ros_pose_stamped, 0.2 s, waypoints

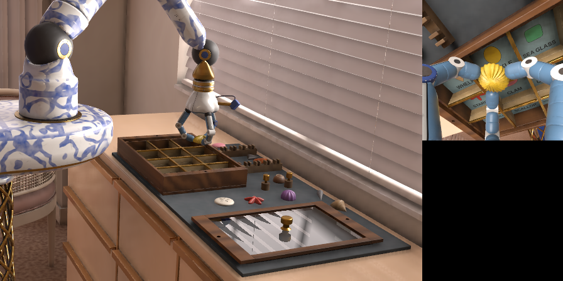R 492 27 76, 1 0 -100, -87 -49 0, 33, tips 0 -24 132, 22 12 132, -21 12 132. Base. Camera -344 -1636 614, 45 85 -27, 89 -44 7
pose: {position: {x: 0.4920, y: 0.0269, z: 0.0757}, orientation: {x: -0.864, y: 0.504, z: -0.004, w: 0.000}}
gripper: {position: 0.0334}
thumb: {thumb_x: 0.0000, thumb_y: -0.0245, thumb_z: 0.1319}
index: {index_x: 0.0221, index_y: 0.0122, index_z: 0.1318}
middle: {middle_x: -0.0214, middle_y: 0.0118, middle_z: 0.1317}
base: {forward: 0.0000, left: 0.0000, turn_left: 0.000}

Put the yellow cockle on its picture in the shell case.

pose: {position: {x: 0.4919, y: 0.0266, z: 0.0757}, orientation: {x: -0.864, y: 0.504, z: -0.004, w: 0.000}}
gripper: {position: 0.0188}
thumb: {thumb_x: 0.0000, thumb_y: -0.0203, thumb_z: 0.1298}
index: {index_x: 0.0158, index_y: 0.0086, index_z: 0.1288}
middle: {middle_x: -0.0154, middle_y: 0.0089, middle_z: 0.1287}
base: {forward: 0.0000, left: 0.0002, turn_left: 0.001}
